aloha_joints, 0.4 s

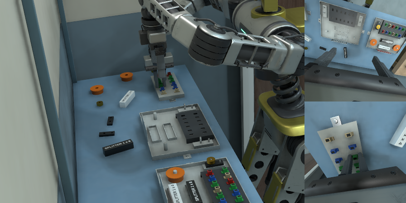R joints 84 84 -105 115 -100 72 -57, 338 -389 31, 0 -1 -100, 100 0 0, 18. L joints 113 24 -86 96 -68 100 -105, 400 58 303, 0 0 -100, 0 100 0, 110. Torso joints 440. Base. Camera 579 1427 897, -10 -88 -46, -98 16 -10
[1.967, 0.419, -1.504, 1.677, -1.182, 1.751, -1.834, 1.00, 1.473, 1.474, -1.835, 2.009, -1.743, 1.252, -1.003, 0.17, 0.440, 0.000, 0.000, 0.000]

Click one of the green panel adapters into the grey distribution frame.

[1.966, 0.418, -1.504, 1.674, -1.182, 1.751, -1.835, 1.00, 1.470, 1.475, -1.834, 2.004, -1.739, 1.243, -1.010, 0.07, 0.440, 0.000, 0.000, 0.000]
